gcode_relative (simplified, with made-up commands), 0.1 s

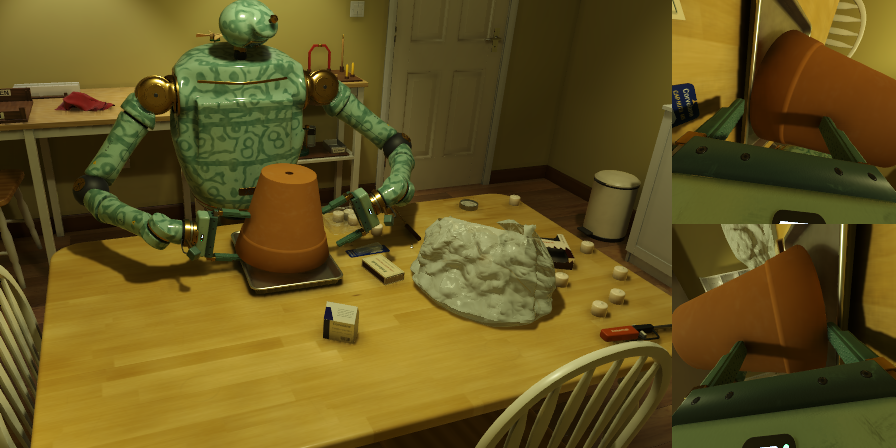R 420 -79 96, 3 98 -19, 3 -19 -98, 110. L 424 175 92, -1 -91 -42, -2 -42 91, 105. Base. Camera 1797 -364 810, -84 33 -43, 35 94 4

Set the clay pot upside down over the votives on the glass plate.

T1 G91 G1 X0.0 Y-3.7 Z0.7 A-3.4 B-0.2 C0.1 S106.7
T2 G91 G1 X-0.5 Y0.0 Z-0.1 A0.4 B0.0 C0.1 S110.0
